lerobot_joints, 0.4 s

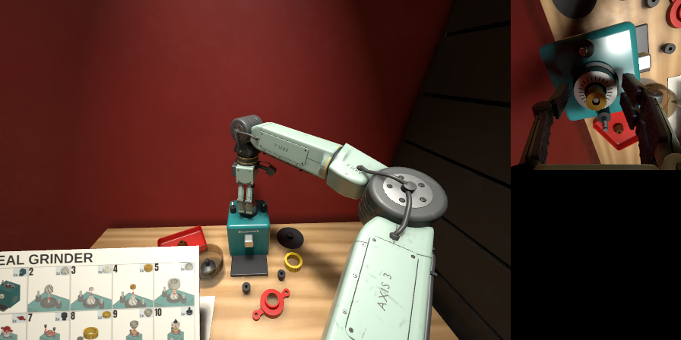R joints 25 114 -84 90 -66 96 151, 702 213 193, 0 0 -100, -99 -12 0, 65. Torso joints 600. Base. Camera 242 30 577, 83 29 -47, 33 -94 0
{"j1.pos": 24.9, "j2.pos": 114.1, "j3.pos": -83.6, "j4.pos": 90.1, "j5.pos": -65.6, "j6.pos": 95.6, "j7.pos": 151.0, "grip.pos": 54, "t1.pos": 599.7, "forward.pos": 0.0, "left.pos": 0.0, "turn_left.pos": 0.0}

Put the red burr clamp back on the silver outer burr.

{"j1.pos": 25.9, "j2.pos": 116.7, "j3.pos": -79.5, "j4.pos": 88.8, "j5.pos": -63.3, "j6.pos": 100.1, "j7.pos": 147.9, "grip.pos": 64, "t1.pos": 598.4, "forward.pos": 0.0, "left.pos": 0.0, "turn_left.pos": 0.0}
